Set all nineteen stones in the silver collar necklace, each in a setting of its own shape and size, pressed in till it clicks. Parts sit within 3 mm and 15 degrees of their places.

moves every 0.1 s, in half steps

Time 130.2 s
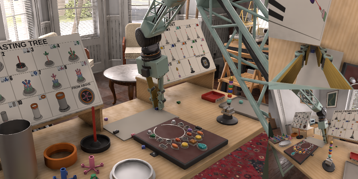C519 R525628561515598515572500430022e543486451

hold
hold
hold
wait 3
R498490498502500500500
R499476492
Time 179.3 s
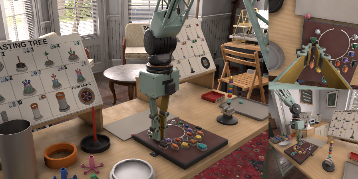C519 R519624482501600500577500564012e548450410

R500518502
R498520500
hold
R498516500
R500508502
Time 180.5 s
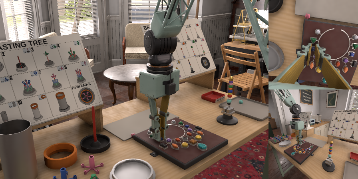C519 R520624482500600500577500564012e548450410

hold
R500500500500500500510
R500500500500500500505
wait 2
R498496500
R498482500
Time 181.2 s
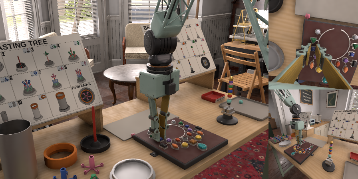C519 R519624482500600500577500564018e548450410

R487466509
R461458526500496500500
R431466545500492500508
R413482555498486500500
R409500556498482500500
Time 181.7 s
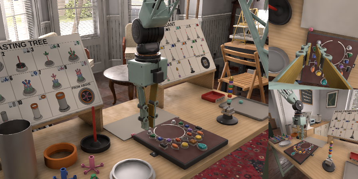C519 R507616489501600500573500568022e543451411

R418516553500482502500
R435524541502484502500
R461526526504488502500
R481522512504492504500
R493512505
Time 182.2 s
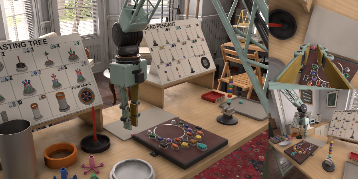C519 R493620498501600499564500577026e534460419

hold
hold
R500500498500500500500
hold
hold
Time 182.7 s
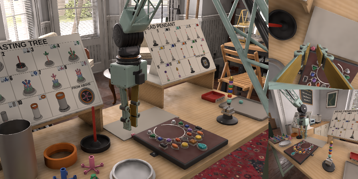C519 R493621499500600500564500577026e534460419

R502514500
R502528498
R502536498
R502532498
R500522500
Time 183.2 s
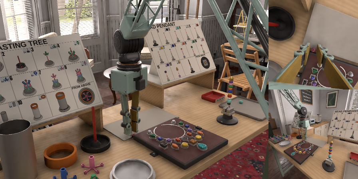C519 R494627498500600499564500577026e533462422

R500514500
R500504500
hold
hold
R500500500500500500484
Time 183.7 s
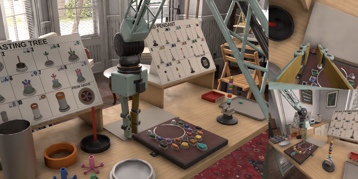C519 R494629498500600500564500577026e533463422

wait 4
R500500500500500500492
hold
hold
R500488500
R498474502
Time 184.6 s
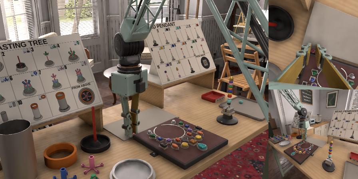C519 R494628498500600500564500577017e533463422

R486454519
R471450539
R467486545
R469532539
R481552526
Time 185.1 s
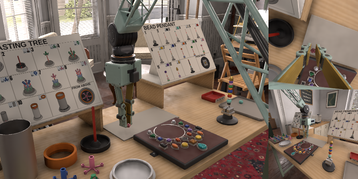C519 R488623506501600499564501577017e530466425

R493538511
R500520502
R502510500504500502510
R502504500502500500508
hold
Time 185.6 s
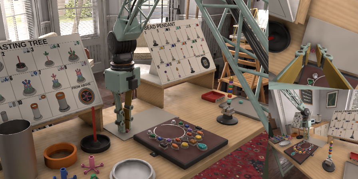C519 R487629508500600500564500577025e529468427

hold
hold
hold
hold
R500486500
R500472500
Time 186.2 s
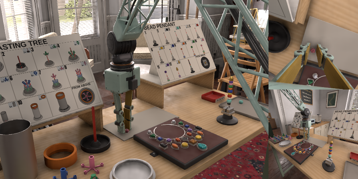C519 R487629508500600500564500577025e529468427

R502458496500496500500
R507458495500492500500
R509472493498492500500
R509490493498492500500
R505502494
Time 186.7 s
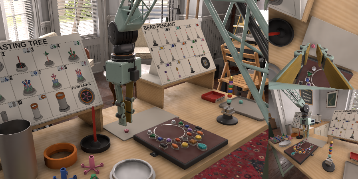C519 R488620506500600500559500580025e532464423

hold
R500500500
hold
hold
hold
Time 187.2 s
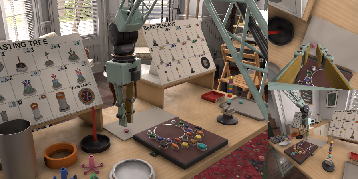C519 R489621506500600500559500581025e532464423

R500514500500502500500
R500526500500506500500
R500536500
R500532500
R500524500502502500500
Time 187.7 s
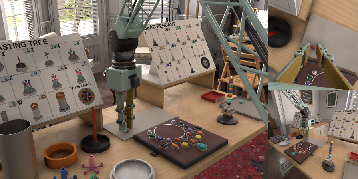C519 R489627506500600500561500579025e530467426

R500514500
hold
R500500500500500500484
hold
hold
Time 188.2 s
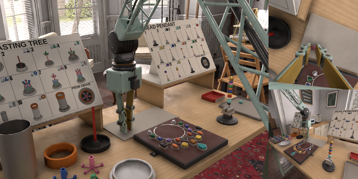C519 R489628506500600500562500579018e530467426

hold
R500498500500500500491
R500490500500500500491
R504476498500498500491
R525454489500486500500
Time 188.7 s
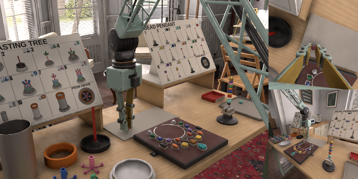C519 R489625506500600500561500580017e531466425

R551438478500474500500
R574442468500458502500
R587462463498444500500
R595480460496438498500
R599486457496436498500
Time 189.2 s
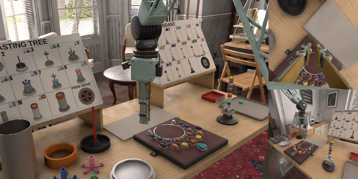C519 R510614497498600501520499598017e544454414

R601494457496436496500
R599500459498438496500
R599508459498438496500
R597512459498436496500
R587520461498436496500
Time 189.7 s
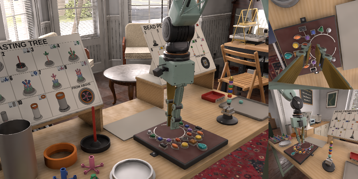C519 R535616486498600501463498593017e558446407

R572524468498440496500
R546526481498454496500
R523522491498468496500
R508514497498484496500
hold
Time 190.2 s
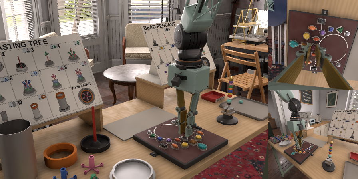C519 R544621482500600500436500577017e562446408

R500502500500500500500
hold
hold
R500506500
R500512500
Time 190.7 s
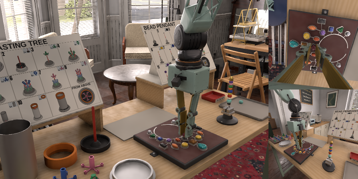C519 R544621482500600500436500577017e562446408

R500514500
R500510500
R500510500
R500510500
R500510500
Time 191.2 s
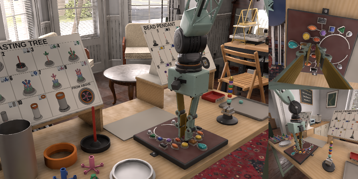C519 R544624482500600500436500577017e561447410

R500514500
R500518500
R502518500
R502518500
R502516500
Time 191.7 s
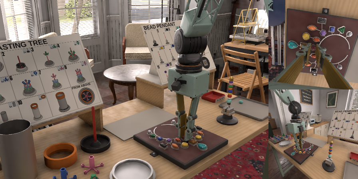C519 R544624482500600500436500577017e561448411

R500508500
R500500500
R502498500
hold
hold
R500500500
